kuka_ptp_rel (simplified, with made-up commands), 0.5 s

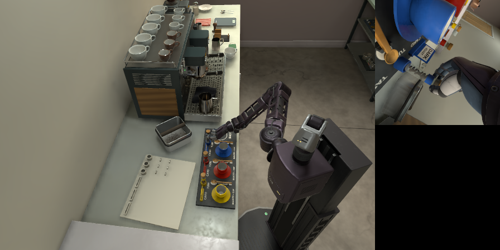R joints 80 130 -131 120 -116 -32 102, 250 -482 73, 74 -61 -27, 63 77 0, 17, tips 13 25 104, 20 54 105, 5 54 105, -9 36 47, -18 35 43. Torso joints 693. Base. Camera 550 422 1208, -13 -66 -74, -96 28 -8

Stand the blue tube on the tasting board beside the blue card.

PTP_REL {A1 1.81, A2 -1.12, A3 -2.89, A4 -1.43, A5 0.30, A6 -1.06, A7 -1.32}
GRIP(1.7)
